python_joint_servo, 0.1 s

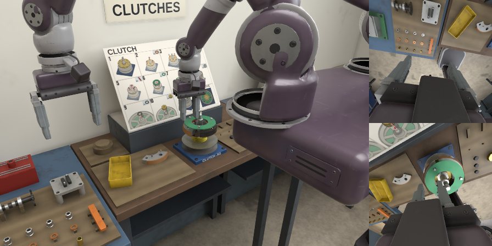R joints -29 52 22 69 0 37 42, 480 42 147, 0 0 -100, -22 -97 0, 35. L joints 37 24 23 96 0 37 -37, 374 429 269, 0 0 -100, 0 -100 0, 94. Torso joints 798. Base. Camera -197 532 532, 74 -51 -44, -57 -82 -1
right.servo_j([-0.501, 0.912, 0.388, 1.200, 0.003, 0.643, 0.725])
right.gripper.move(0.035)
left.servo_j([0.654, 0.411, 0.409, 1.680, 0.000, 0.642, -0.654])
left.gripper.move(0.094)
torso.move(0.798)
base.move(0.000, 0.000, 0.000)

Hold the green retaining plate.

right.servo_j([-0.502, 0.956, 0.393, 1.174, 0.003, 0.618, 0.726])
